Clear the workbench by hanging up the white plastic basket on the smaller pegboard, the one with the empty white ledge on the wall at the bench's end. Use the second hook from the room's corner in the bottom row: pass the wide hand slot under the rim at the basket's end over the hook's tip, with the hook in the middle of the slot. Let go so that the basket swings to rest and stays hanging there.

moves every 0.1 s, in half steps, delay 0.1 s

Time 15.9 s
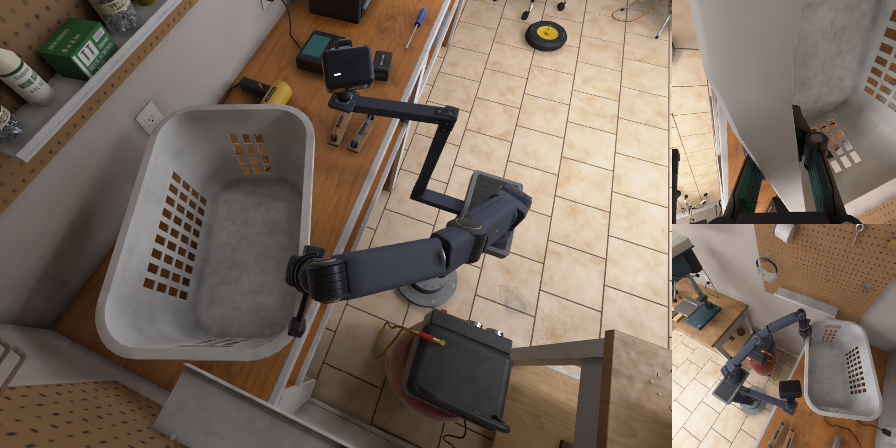C566 R475659295468589533407463510013e555642303

R500500500
hold
hold
hold
hold
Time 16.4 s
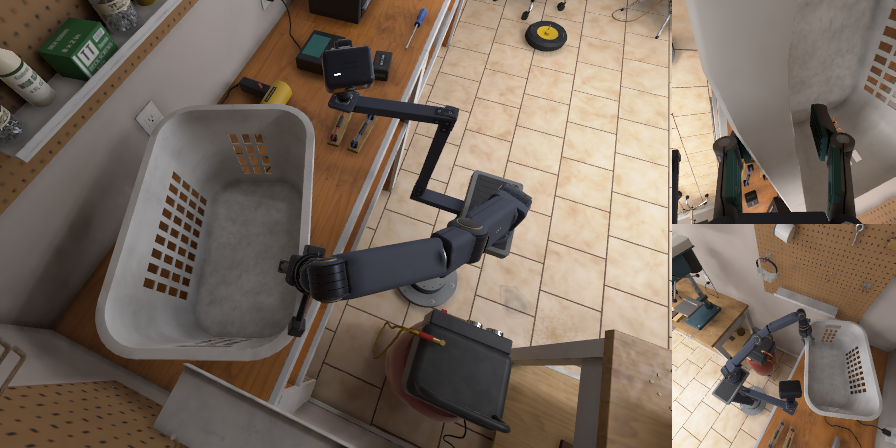C566 R475659295468589533408463511053e555641303

hold
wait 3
R503502501
hold
hold
hold
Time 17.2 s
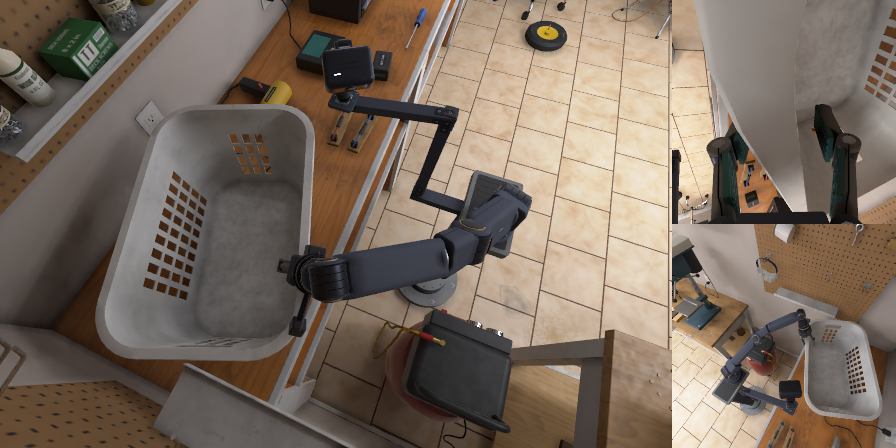C566 R476659295468589533408463511055e556641302

R509482509500500500515
R520464516
R527450522
R531444524
R533442528
R532444530497500499500
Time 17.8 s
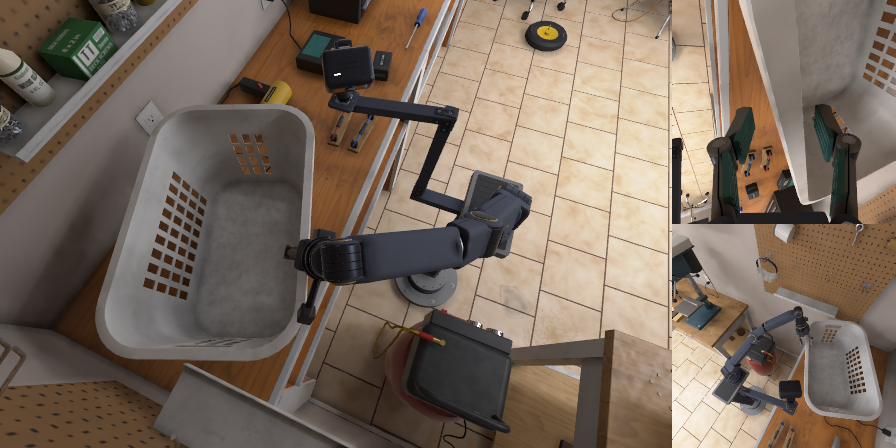C566 R481649299468589533408463511055e560635304

R529446546492496502500
R525450564488492507500
R521458582477484512500
R516470598470480516500
R511490605464476517500e580436577
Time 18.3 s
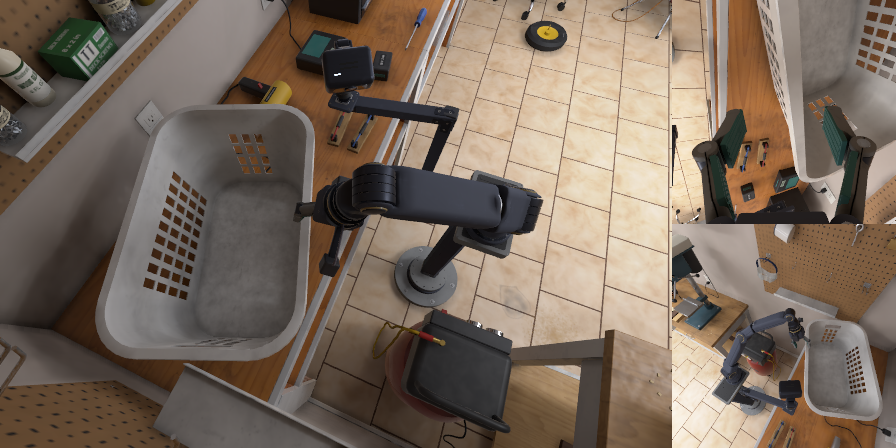C566 R488635314462590520409459509070e574622311

R505508602461474521500
R499522587465478519500
R495528566472482515500
R495518537484490509500
hold
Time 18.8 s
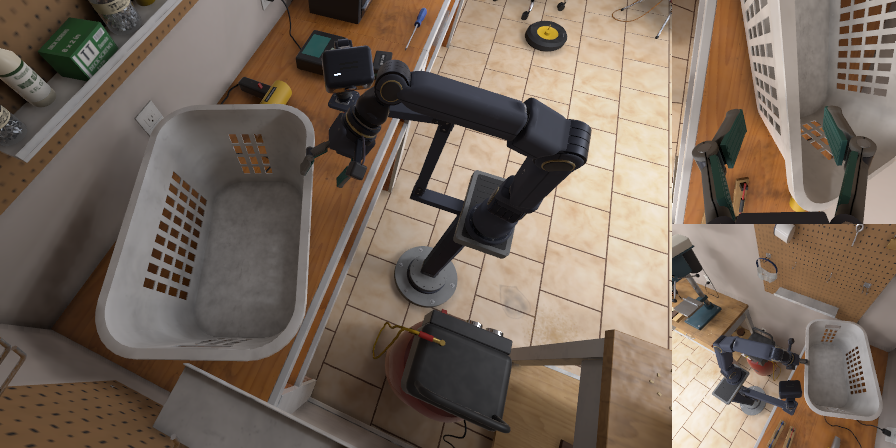C566 R489637337448584484414449505070e589609333

hold
hold
R494512497502500499500
R485526492501498497500
R480536488500498496500
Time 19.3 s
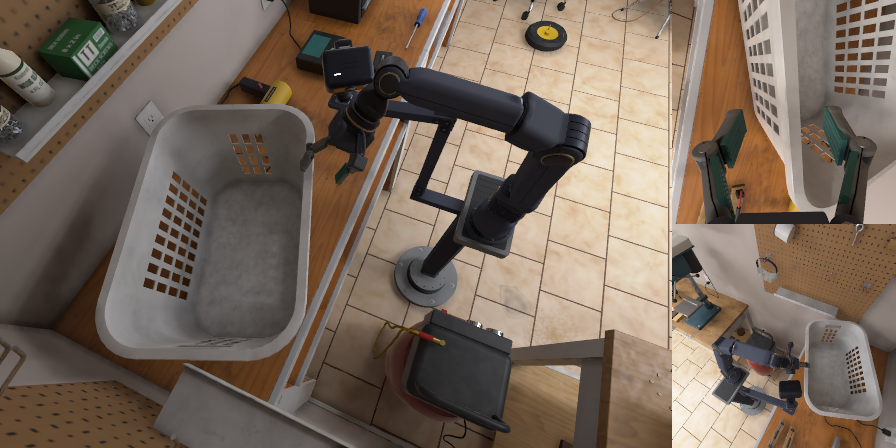C566 R488640340447582479415447505070e589609333

R478540489499498494500
R477542487501498493500
R477540487501498493500
R477540487500498496500
R478542489500498496476
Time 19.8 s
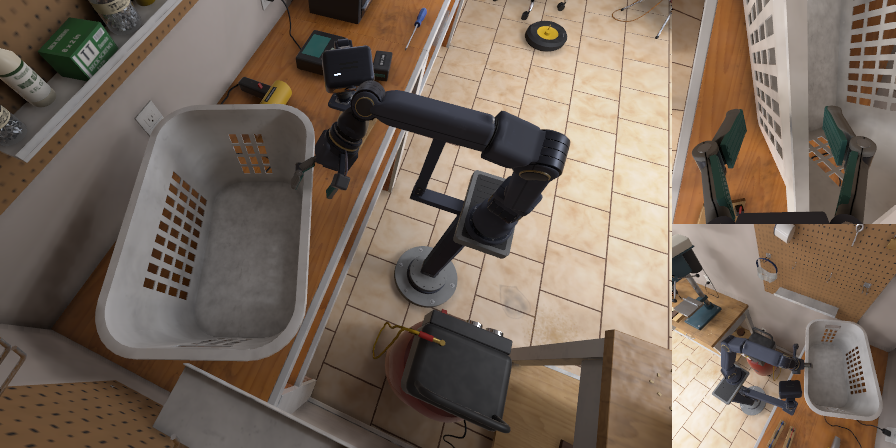C566 R482650337453585478412452503070e580613328

R478542489501498493500
R478538489501498493500
R481534490500498496500
R485526492499498498500
R493514495
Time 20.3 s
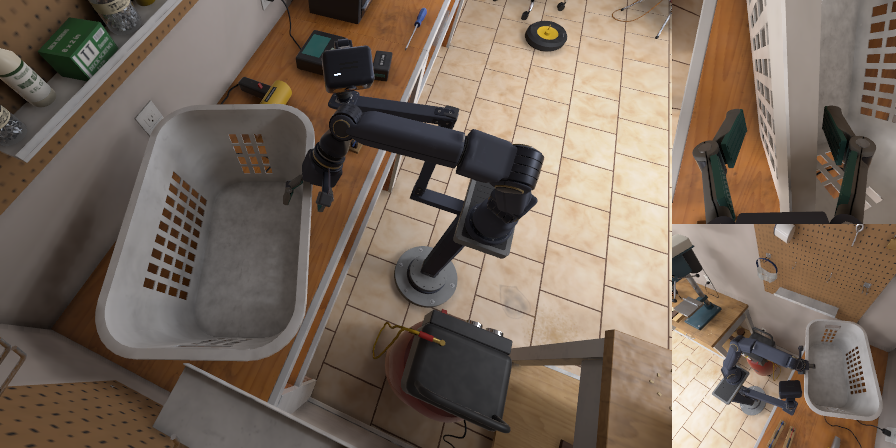C566 R477660334458588477410457501070e572617325

hold
hold
R500500500500500500460
R500500500500500500460
R500500500500500500460
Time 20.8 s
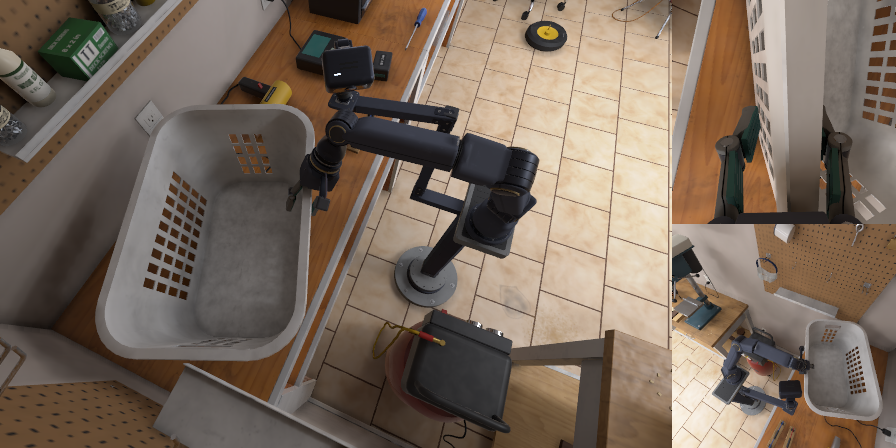C566 R475663333458588477410457501043e571618325

R500500500500500500464
hold
hold
R498500501501500502500
hold
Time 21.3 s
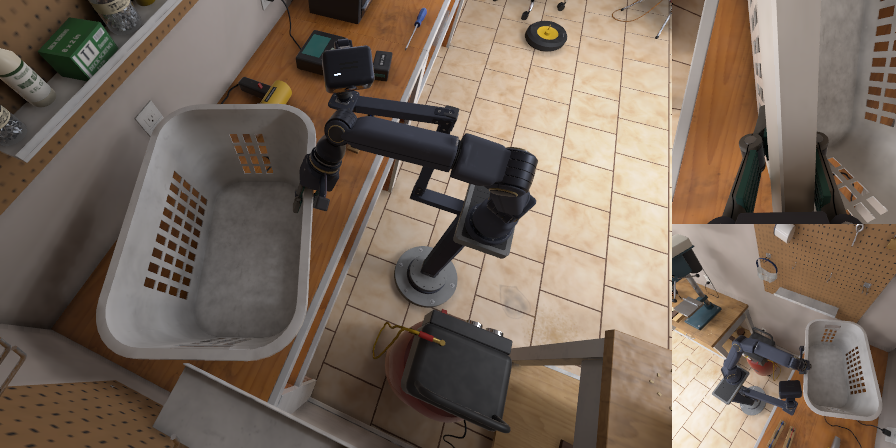C566 R476663333460589477409459501015e570618325

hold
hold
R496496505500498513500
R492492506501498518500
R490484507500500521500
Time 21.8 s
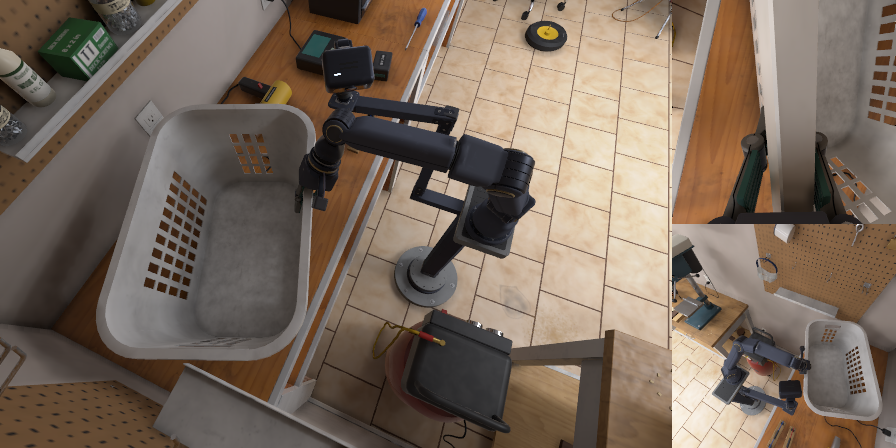C566 R476663333460589477409459502013e570618325

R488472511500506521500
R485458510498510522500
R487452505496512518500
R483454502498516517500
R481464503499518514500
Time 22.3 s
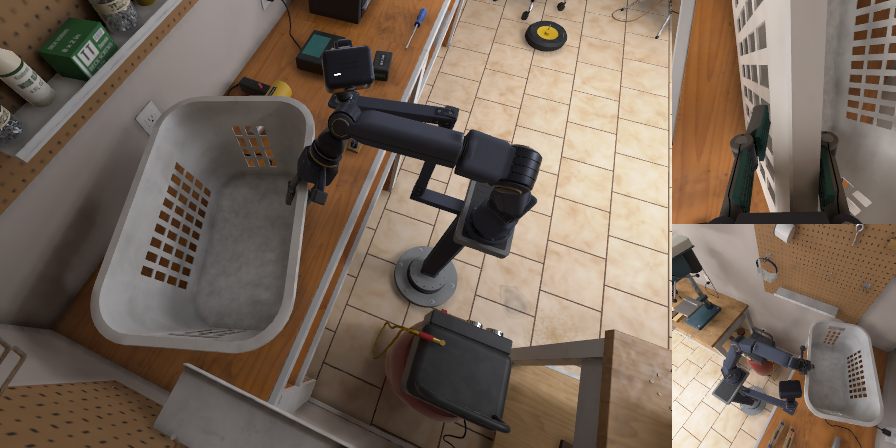C566 R473657335451585479413451506029e572617325

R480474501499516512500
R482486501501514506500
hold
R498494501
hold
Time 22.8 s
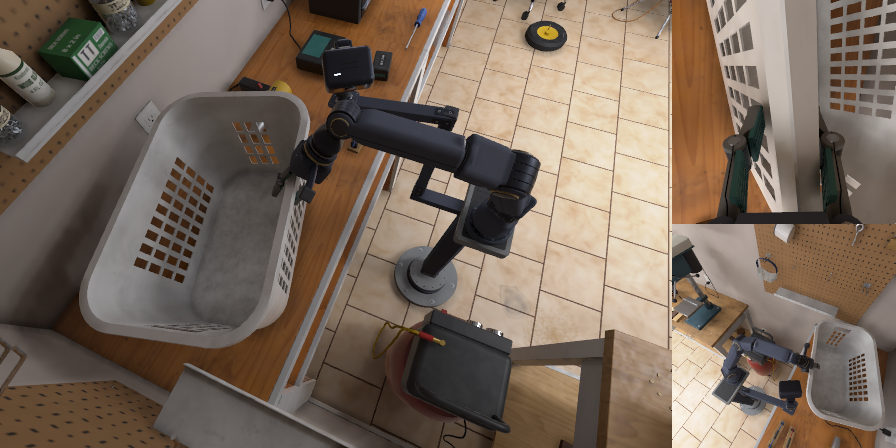C566 R469652335445582485417447516036e571618323

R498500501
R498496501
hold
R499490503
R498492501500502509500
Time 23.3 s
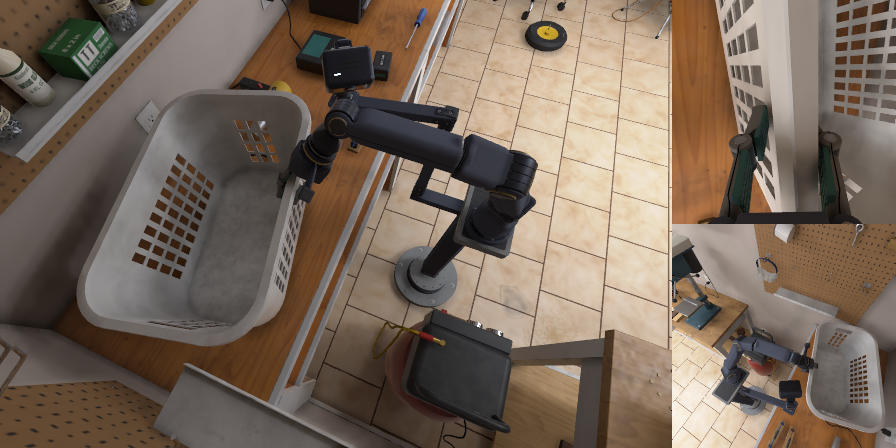C566 R469652335447583485416449516028e570619324

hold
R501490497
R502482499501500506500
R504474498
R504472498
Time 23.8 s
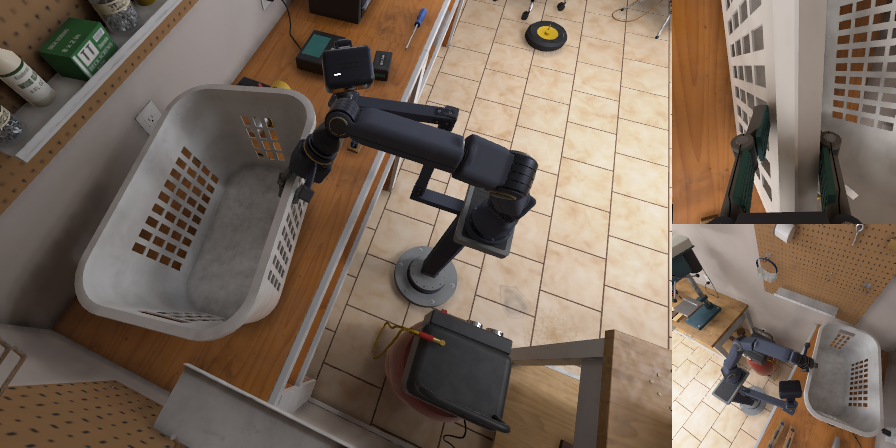C566 R469651335447584486416449517027e570619323

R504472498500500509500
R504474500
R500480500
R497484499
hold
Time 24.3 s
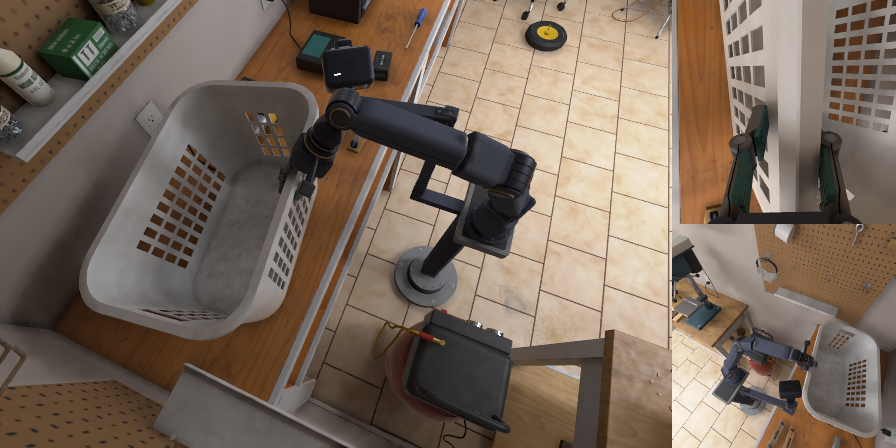C566 R471646335449585487414451517029e569619324

hold
R498492501500500513500
hold
R498492501500500513500
hold
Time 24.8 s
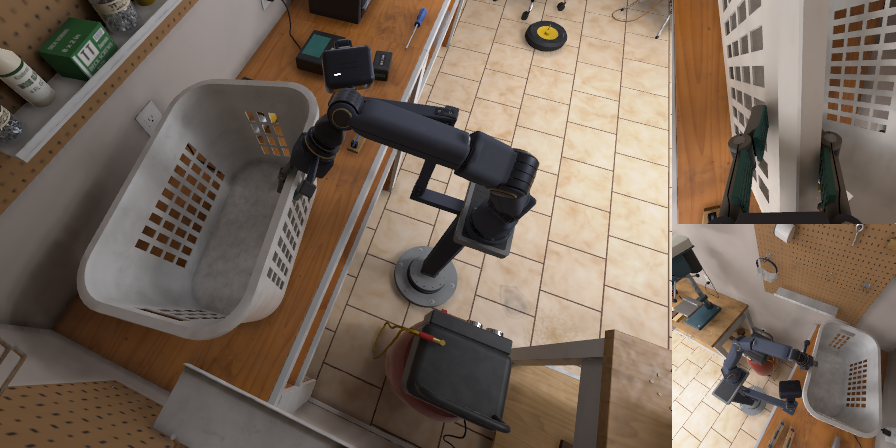C566 R471646335447584487415450517030e570618324

hold
hold
hold
R497490499499498512500
R496488500
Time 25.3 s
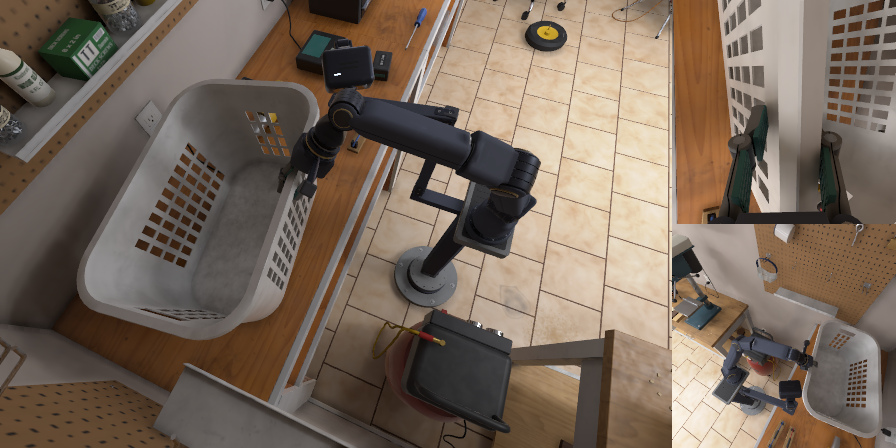C566 R471646335447584487415449517030e571618324

R494488501
R496490500
hold
hold
R498492501501500515500
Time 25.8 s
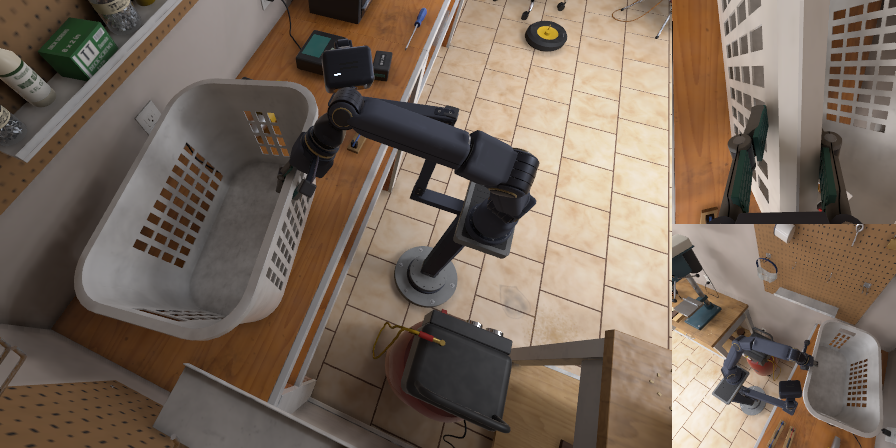C566 R470645335447584486416449516030e570618324

R498492501502500517500e507500492
R496492502503500519500e509500491
R497492499503500519500e509498491
R497492499504500520500e518492499
R499492503502500521500e521488505
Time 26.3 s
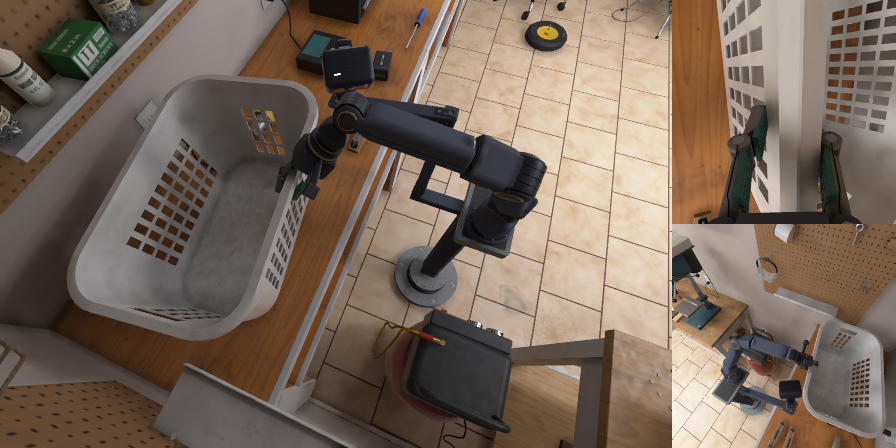C566 R470645334442580488419443515031e573618322

R500492500501500520500e517490507
Re514492509
R500492500502500512500e507494510
Re506494508
R497490499501500515500e506494508
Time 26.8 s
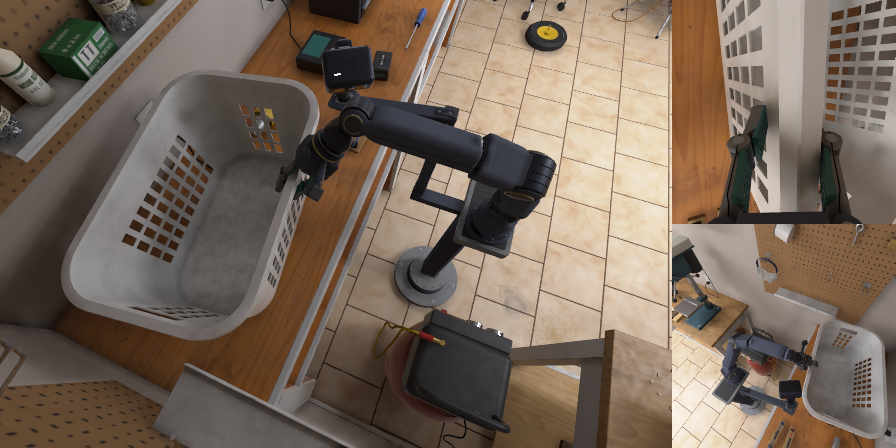C566 R470645335439578488421440514031e576616322

Re506494508
Re505496509
Re504496507
Re504496507
Re504496507
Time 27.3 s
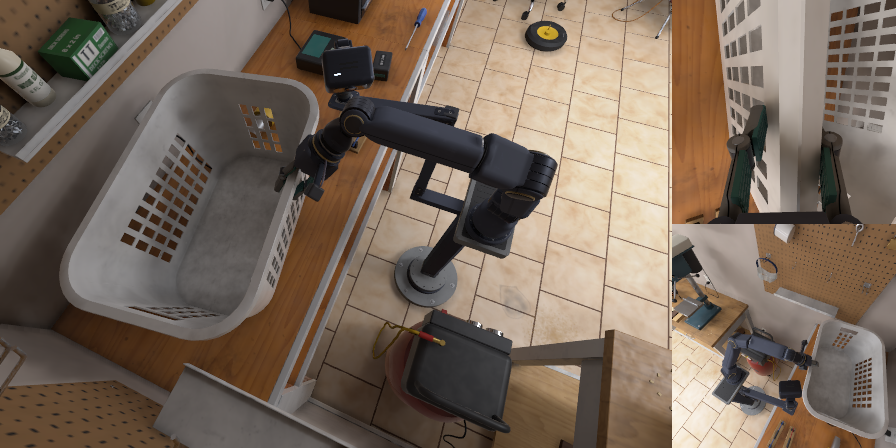C566 R470645335438577488422439514031e576616322

R501490493500504513500e508496502
R500486484500508513500e512496496
R504482470500512513500e514498488
R507478458499516514500e517502477
R506474444499522514500e516508466
R507474437499528514500e512514459
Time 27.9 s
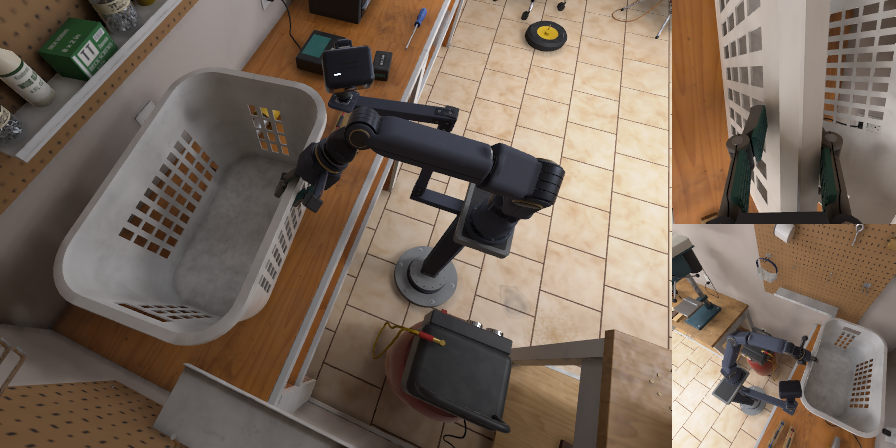C566 R471643328436577494424439522032e579617317

R510474433499528514500e509520454
R511474433500528513500e504524452
R514474433500528513500
R515476435501528515500
R515476435502528512500
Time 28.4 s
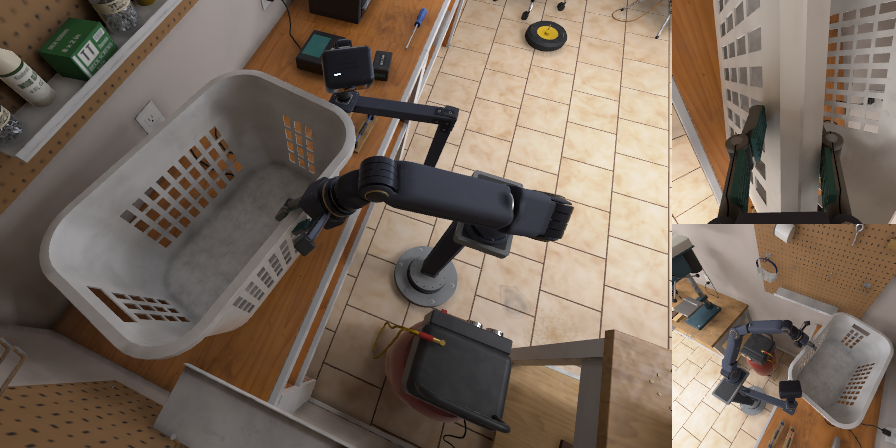C566 R475637311435575510435438544034e581622304

R516478437504528512500
R521480439504528512500
R528480437502528512500
R539482441504528512500
R548484442504528512500
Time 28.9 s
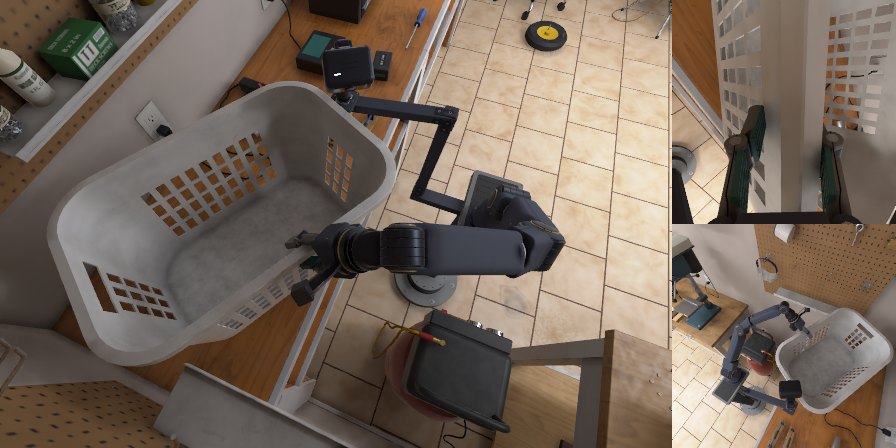C566 R482633293437573525452438562035e579630295

R558486448504526512500
R567488455505522509500
R573488463506516506500
R577488470506512506500
R578486476505510509500
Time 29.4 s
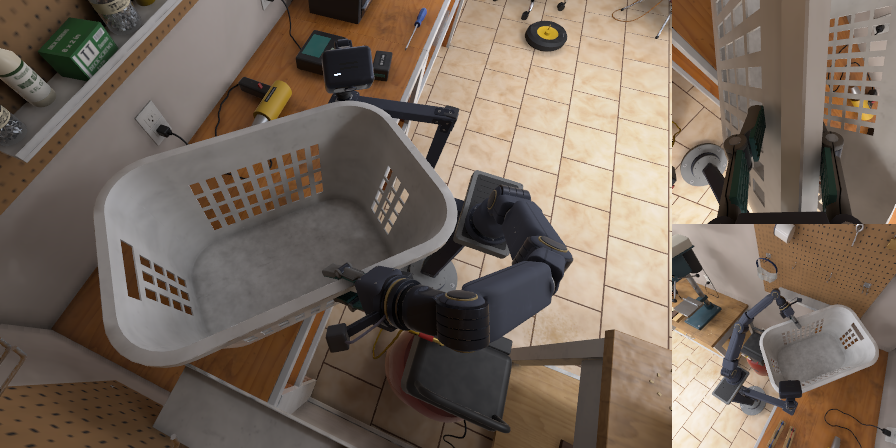C566 R499630279441572535469439573035e584633289

R582482479506506506500
R582476483505500504500
R581472486505496504500
R578466490505492504500
R578462492506488503500
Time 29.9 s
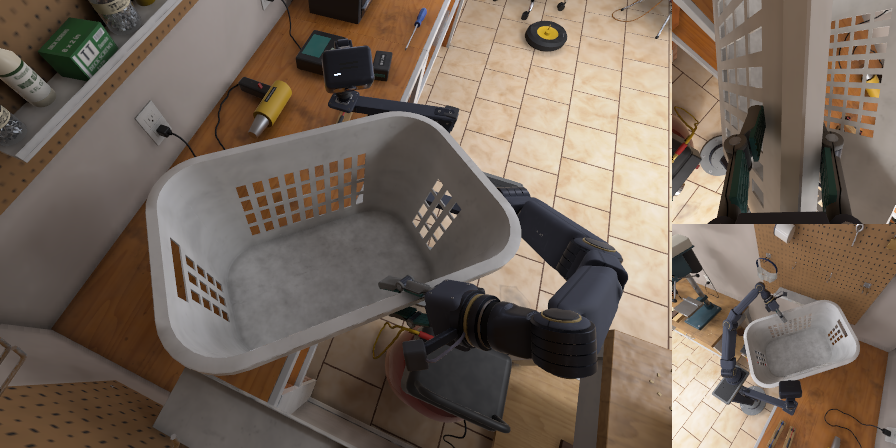C566 R521626273441574533471442576035e602631288

R575456496507484505500
R572452498508482507500
R567448502511480508500
R561444504514478509500
R545440508517476511500
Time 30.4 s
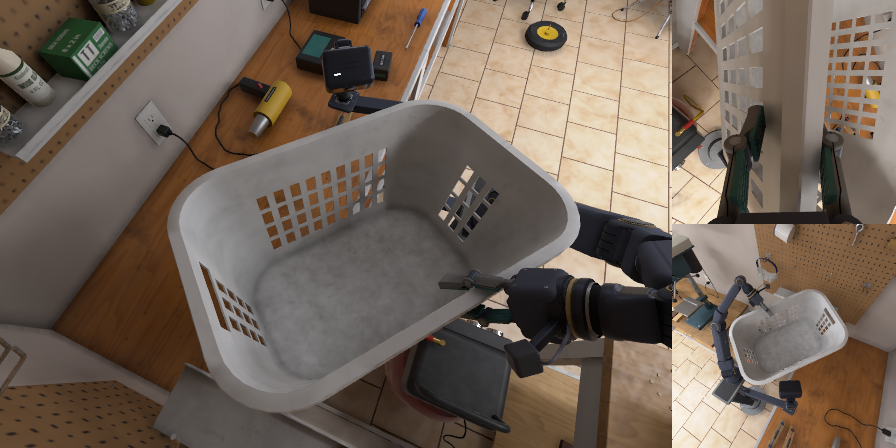C566 R540616272438575524461444572035e616625295

R527438513519476515500
R504440516519476519500
R490444515519476519500
R482450512517480518500
R479460511513484516500
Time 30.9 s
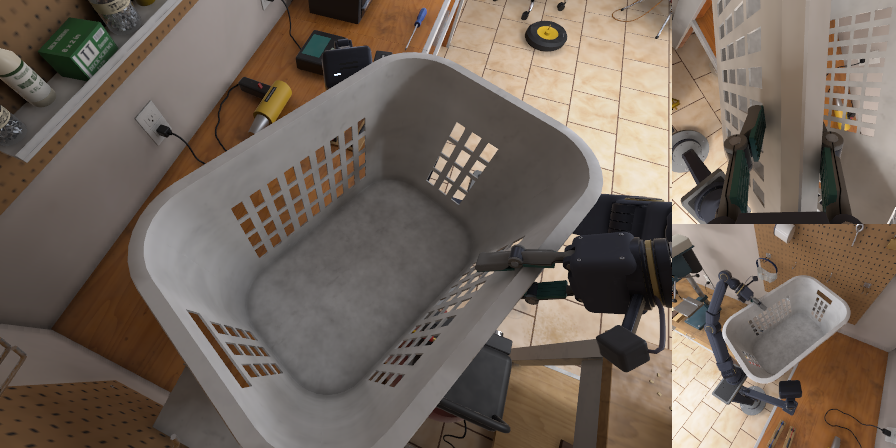C566 R548601275430569517449434556035e617620302

R483470507510490515500
R489478501508494514500
R496484500
R497490499
R499492498506502511500
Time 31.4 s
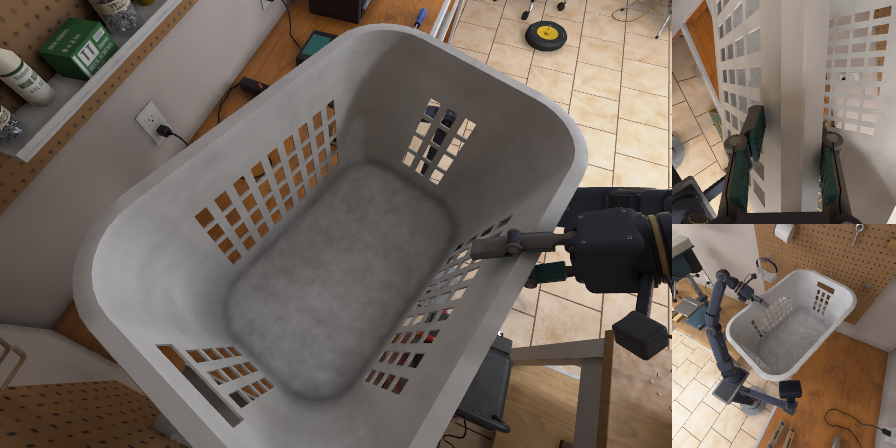C566 R544594278425565512446429545035e615618305

hold
R498490496507500510500
R496490497507498510500
R495488498506496511500
R493484499502492512500
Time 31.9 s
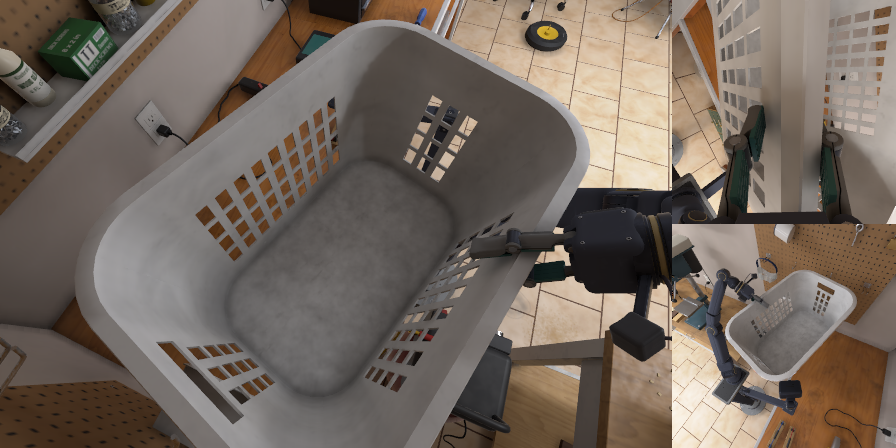C566 R544594278425565514446428545035e614618305

R492482502502490512500
R490482503503490510500
R487482505505492509500
R485482506506494511500
R483482507506494511500
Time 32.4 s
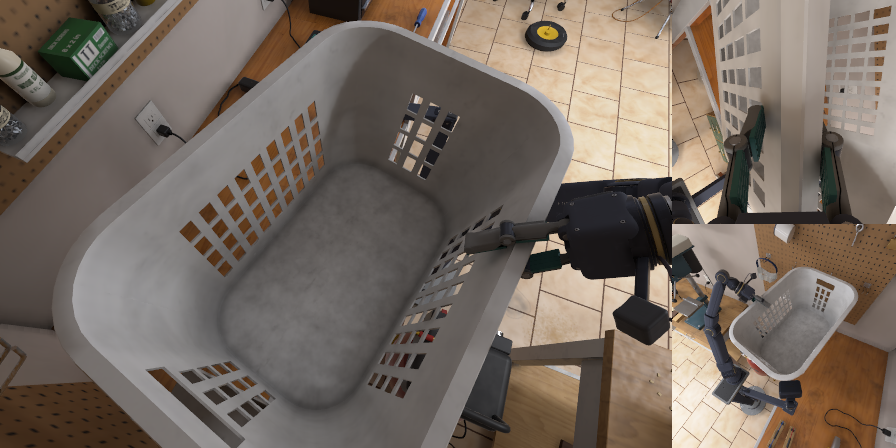C566 R541592279424565506442429540035e613616308

R480482506507492510500
R480482506506492508500
R480482506506492511500
R480482506504494512500
R480482504506494511500
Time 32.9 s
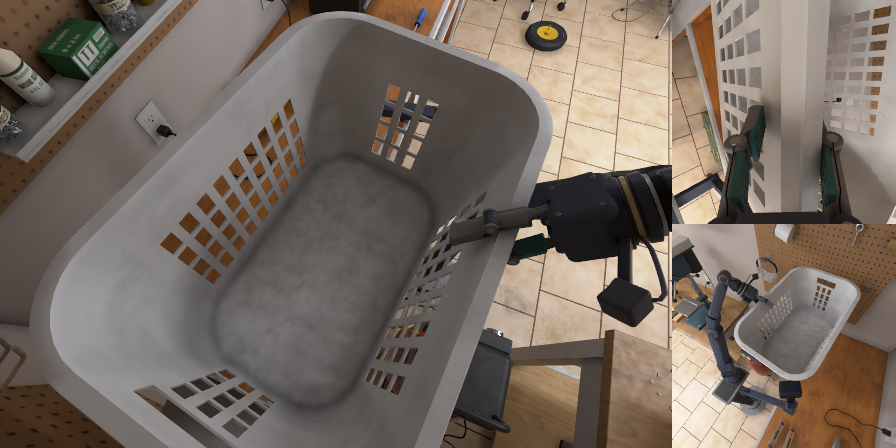C566 R537590282425566502438429534035e609614311

R480482504506492511500
R480484504506492511500
R480486504506492511500
R478490505505492509500
R480492504505494509500
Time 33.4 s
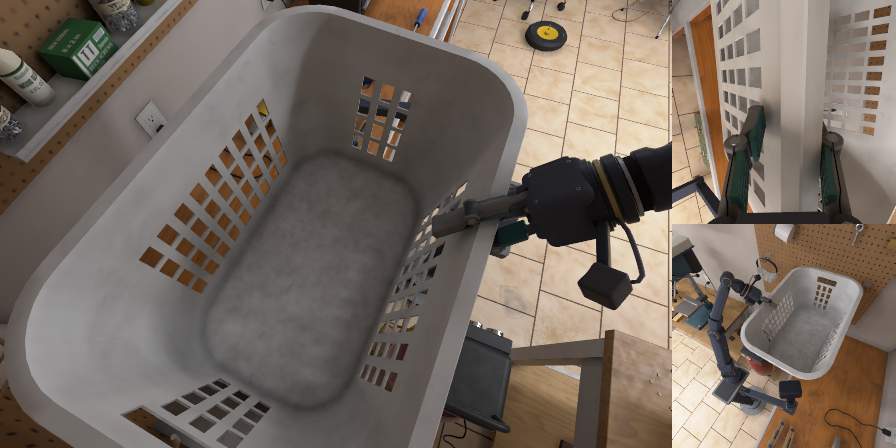C566 R532589284425567498435428527035e605613313

R483496502504496512500
R485502501504496512500e496502493
R493506499e502504492
R497510499e519502497
R501506497501500511500e513500500
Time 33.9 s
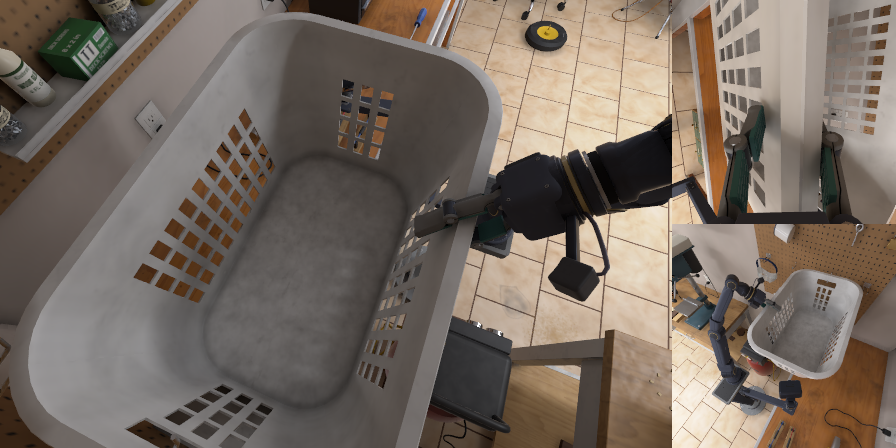C566 R528592286427568496433430523035e605613314

R503502496498500505500e488500499
R503498496498500501500e474500498
R503496496499498503500e468502499
Re472502499
hold
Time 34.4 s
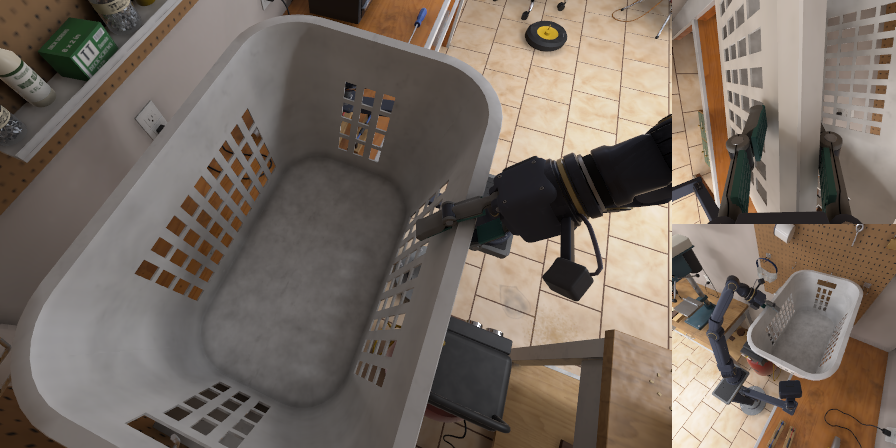C566 R528593286429570496431432525032e605613314

R501494497499498507500
R498492496501498506500
hold
hold
R498496496500498496529
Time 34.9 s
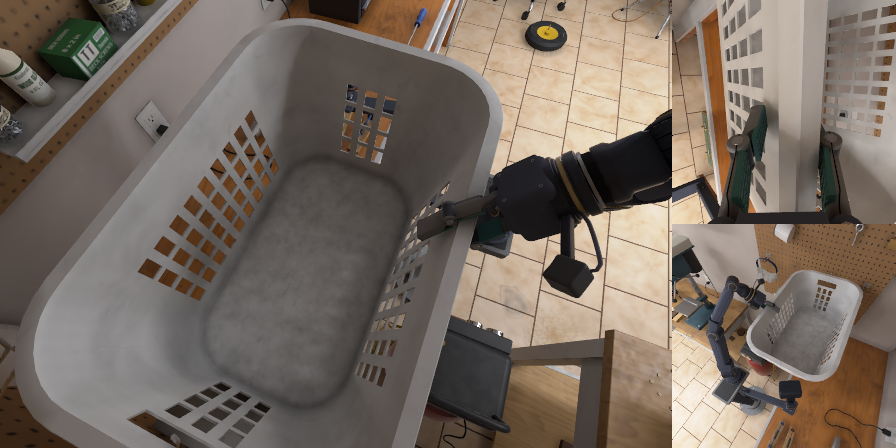C566 R529593286429571494431433526032e606613314

hold
R495496498
R499498494503498505500
hold
hold
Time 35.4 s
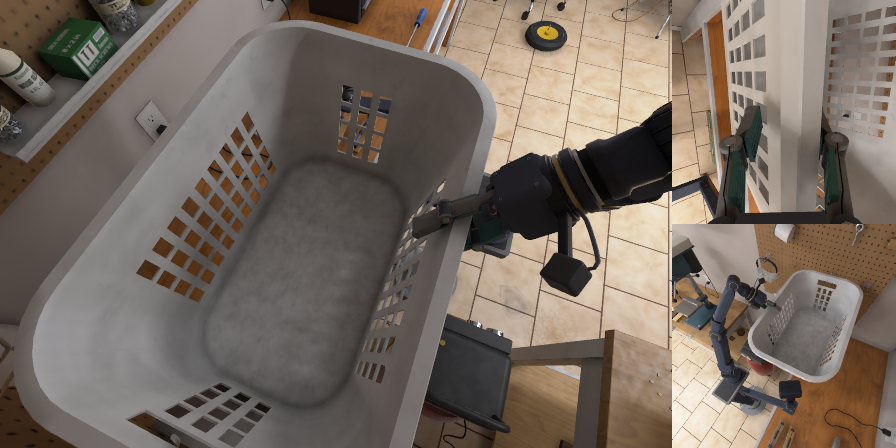C566 R528593285431572493429435525045e602613314

hold
hold
R499500498500498500518
R498496483493494504500
R496490463485488506500
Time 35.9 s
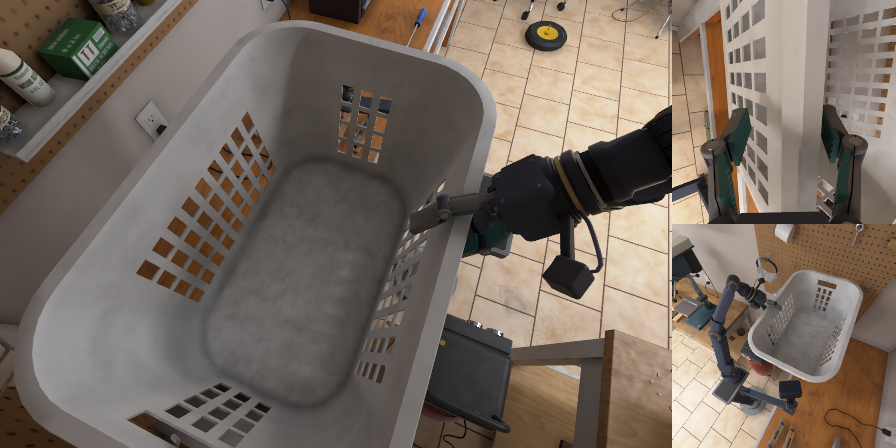C566 R528593285431572493429434525062e603613314

R496484450480482506500
R497478443479480507500
R500476441478478510500
R506474440476478511500
R516472441475478509500
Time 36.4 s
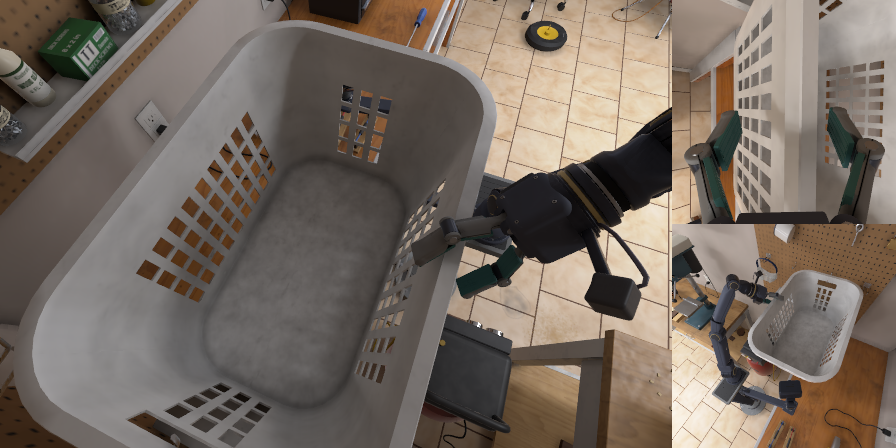C566 R528589273429566473429434525077e602612316

R528472446477478508500
R542474452480480509500
R554476457481482508500
R562478462483484507500
R563480469487486505500e547500511
